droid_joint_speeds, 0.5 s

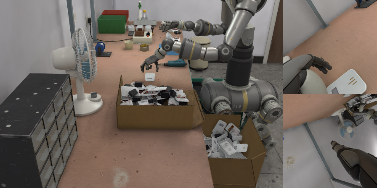R joints -3 18 -9 123 -28 -3 -67, 547 -189 982, 86 -36 36, 42 90 -13, 25, tips 47 87 62, 23 122 80, 4 129 86, -15 122 82, -33 103 72. L joints 37 26 -19 84 33 -62 11, 658 224 805, -1 -14 -99, -99 11 0, 70, tips 13 2 104, 20 -81 105, 5 -81 105, -8 -34 55, -18 -33 50. Torso joints 236. Camera 791 1845 1533, -4 -88 -48, -100 5 -1

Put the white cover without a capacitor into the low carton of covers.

[0.00, 0.00, 0.00, 0.00, 0.00, 0.00, 0.00, 0.69, 0.000, 0.000, 0.000, 0.000, 0.000, 0.000, 0.000, 0.000, 0.000, 0.000, 0.000, 0.000, 0.000, 0.000, 0.000, -0.03, -0.07, -0.04, -0.18, -0.04, 0.18, -0.05, 0.13, 0.000, 0.000, 0.000, 0.000, 0.000, 0.000, 0.000, 0.000, 0.000, 0.000, 0.000, 0.000, 0.000, 0.000, 0.000, 0.000]
